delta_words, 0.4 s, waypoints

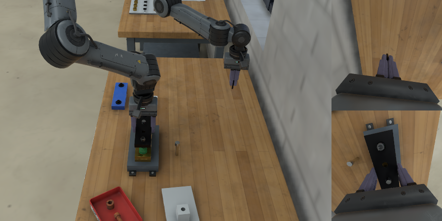R -61 851 985, 0 100 0, -100 0 0, 56. L 295 821 1247, 0 100 0, -99 0 10, 5. Base. Camera 963, 1 62 79, 100 -2 0

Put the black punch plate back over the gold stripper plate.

R down 13 near 1 tipaway 0 open 19 L right 0 close 5 B500500500
